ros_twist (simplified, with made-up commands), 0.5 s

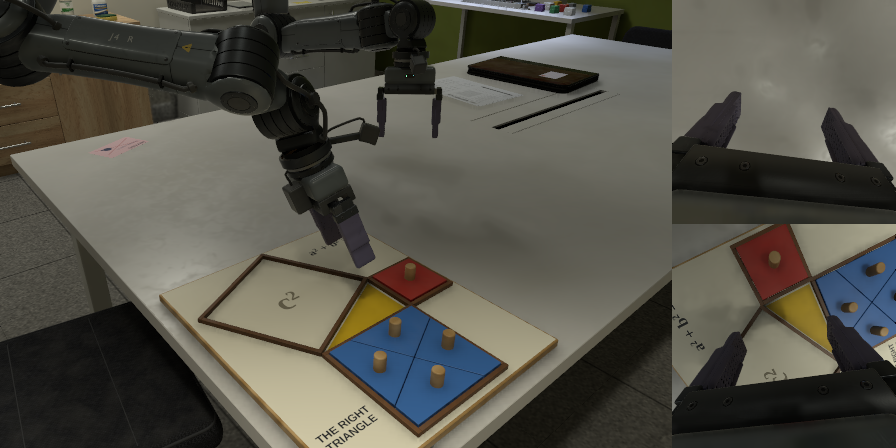R 495 -340 99, 36 12 -92, 72 -66 20, 94. L 451 75 127, 8 -15 -99, -96 -27 -4, 94. Base. Camera 753 -960 497, -36 80 -48, 91 41 1

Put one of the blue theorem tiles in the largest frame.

right_twist: {linear: {x: -0.001, y: 0.001, z: -0.012}, angular: {x: 0.00, y: 0.00, z: 0.00}}
right_gripper: {position: 0.094}
left_twist: {linear: {x: -0.001, y: 0.000, z: -0.010}, angular: {x: 0.00, y: 0.00, z: 0.00}}
left_gripper: {position: 0.094}
cmd_vel: {linear: {x: 0.000, y: 0.000}, angular: {z: 0.000}}
